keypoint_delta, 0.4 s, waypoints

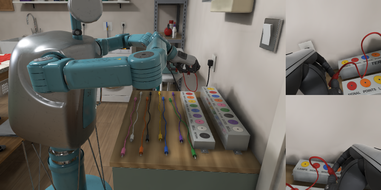R 210 262 922, 28 84 47, 93 -11 -36, 2, tips 17 34 106, 18 57 108, 7 45 64. L 180 291 1068, 26 87 -42, -96 20 -20, 2, tips 17 -34 106, 18 -57 108, 6 -45 63. Base. Camera 436, 0 37 93, 100 0 0

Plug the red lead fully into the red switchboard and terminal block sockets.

R574555520537443551527446550t501505497i501494496m500500499 L531563499528431425518436430t500494497i501507496m500500500 B500500500
